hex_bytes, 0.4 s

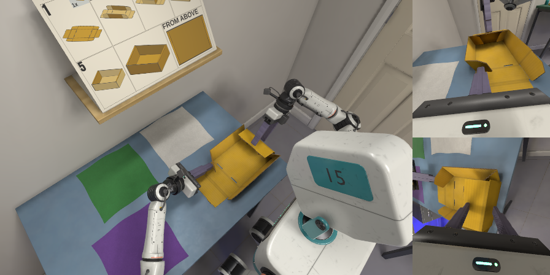R 250 897 572, -37 87 -32, 66 49 58, 70. L 33 923 454, 68 43 60, 66 0 -75, 0. Base. Camera 969, 2 84 54, 100 -2 0

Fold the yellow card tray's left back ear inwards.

8008008008008008007528BE892918800800800FFE800800800
